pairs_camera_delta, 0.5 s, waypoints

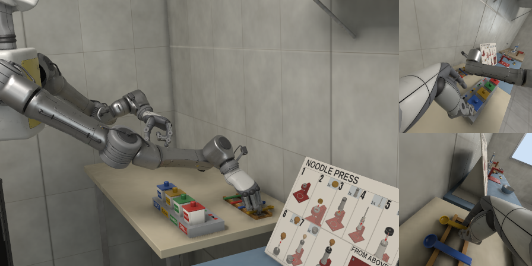R 183 249 1614, 30 90 31, 42 17 -89, 1, tips 16 38 134, 17 63 135, 7 47 80, -11 44 71. L -149 37 1779, -4 83 -56, -99 1 10, 29, tips 14 -20 134, 17 -82 136, 7 -47 80, -11 -43 71. Base. Camera 612, -6 -98 -21

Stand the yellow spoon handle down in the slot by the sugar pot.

R: position x=-36 y=-43 z=+6 rotation rx=+4.6 ry=-2.4 rz=-7.4 grip=-1 thumb thumb_x=+1 thumb_y=+14 thumb_z=-5 index index_x=+2 index_y=-13 index_z=-5 middle middle_x=+0 middle_y=+0 middle_z=-6 ring ring_x=+0 ring_y=+0 ring_z=-6 | L: position x=+45 y=+1 z=-14 rotation rx=+5.3 ry=-9.3 rz=+8.7 grip=-10 thumb thumb_x=+1 thumb_y=-6 thumb_z=+0 index index_x=+0 index_y=+8 index_z=+0 middle middle_x=+0 middle_y=+0 middle_z=+0 ring ring_x=+0 ring_y=+0 ring_z=+0 | base forward=+0 left=+0 turn_left=+0.0
